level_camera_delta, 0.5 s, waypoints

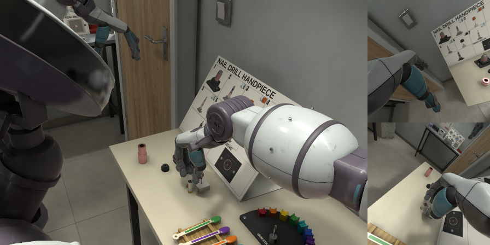R 25 556 675, 1 100 0, -55 0 83, 19, tips 22 38 153, 34 78 154, 9 78 155. L -216 350 1001, 0 100 0, -84 0 -55, 119, tips 21 13 152, 30 -130 154, 6 -130 154. Camera 628, 0 51 86, 100 -1 0

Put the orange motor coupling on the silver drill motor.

R501524500500500500499t500501499i500500500m500500500 L500500500
